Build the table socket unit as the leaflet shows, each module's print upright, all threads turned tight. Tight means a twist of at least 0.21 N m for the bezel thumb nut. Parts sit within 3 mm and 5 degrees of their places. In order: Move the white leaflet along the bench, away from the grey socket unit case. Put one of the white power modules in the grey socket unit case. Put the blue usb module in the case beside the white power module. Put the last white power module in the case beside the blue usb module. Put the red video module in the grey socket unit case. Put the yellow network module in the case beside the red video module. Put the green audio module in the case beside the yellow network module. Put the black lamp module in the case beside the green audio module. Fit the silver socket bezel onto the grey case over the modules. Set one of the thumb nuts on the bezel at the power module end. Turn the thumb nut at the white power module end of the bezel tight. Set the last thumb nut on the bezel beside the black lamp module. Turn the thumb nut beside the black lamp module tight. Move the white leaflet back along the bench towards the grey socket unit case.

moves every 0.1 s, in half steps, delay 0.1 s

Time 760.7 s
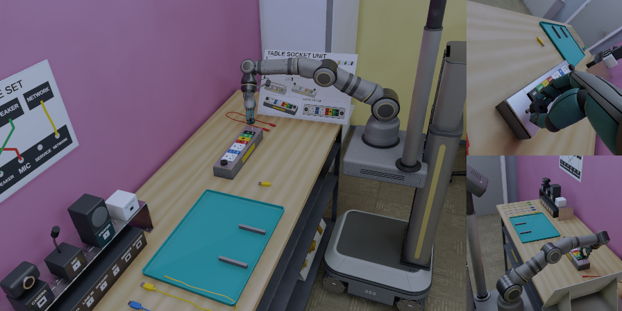C533 R500699617500600500480500402019t512524604i520555605m505556605e576654617

hold
hold
R500510497
R498522494
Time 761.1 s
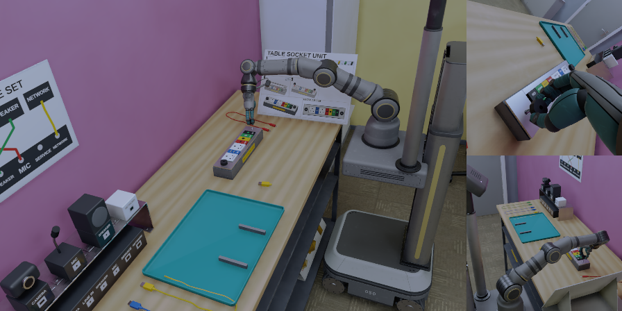C533 R500699616500600500480500402019t512524604i520555605m505556605e575654617

R498520494
R499512498
R500506500
R501504502
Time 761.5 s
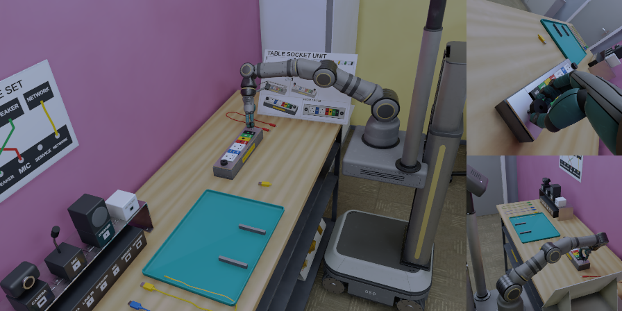C533 R499703615500600500480500402019t512524604i520555605m505556605e575654616

R500502500
R500502500
hold
R501502502
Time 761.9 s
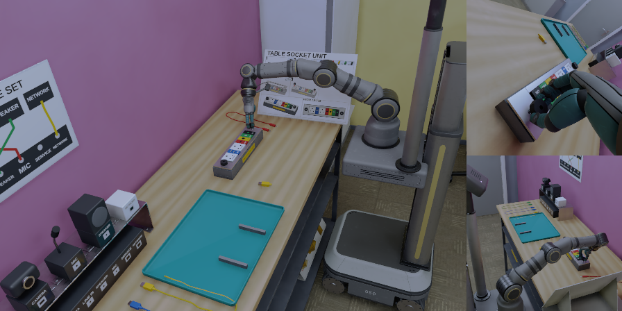C533 R499703615500600500480500402019t512524604i520555605m505556605e575655616

R501504502
R501506502
hold
Rt504523492
hold
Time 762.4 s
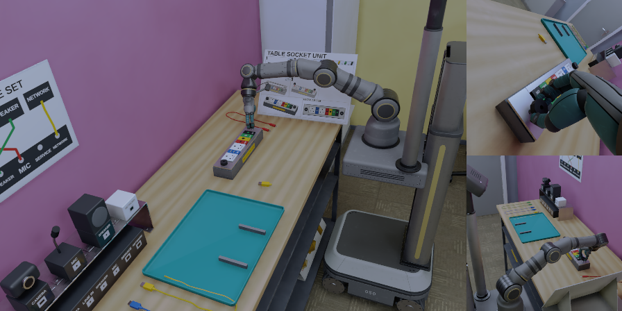C533 R499704615500600500480500402019t512524604i520555605m505556605e575654616

hold
R501500504
R502496506
hold
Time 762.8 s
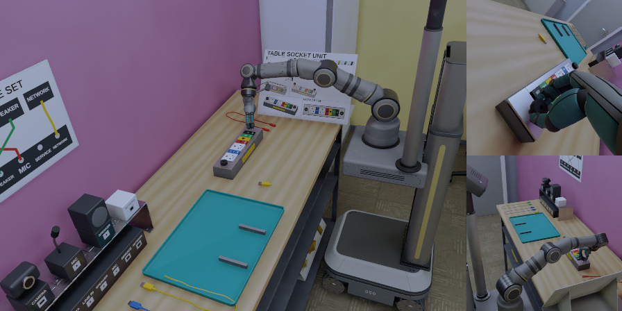C533 R499704615500600500480500402019t512524604i520555605m505556605e575654616

R501498504
hold
R500500500
hold
R503500500
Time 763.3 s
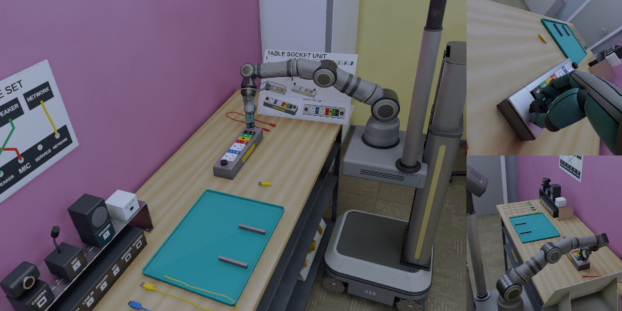C533 R500703616500600500480500402019t513524604i520555605m505556605e575654616

hold
R503500503
hold
R500500503
